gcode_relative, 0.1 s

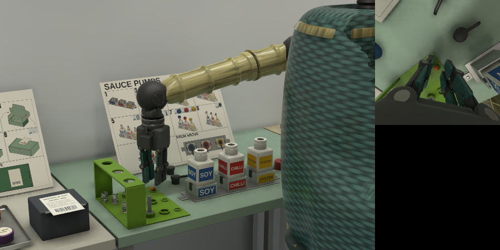R 626 196 47, 1 0 -100, -82 -57 0, 25. Camera -858 918 660, 84 -47 -27, -49 -87 -1

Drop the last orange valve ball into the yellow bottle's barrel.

G91 G1 X0.1 Y0.1 Z-3.1
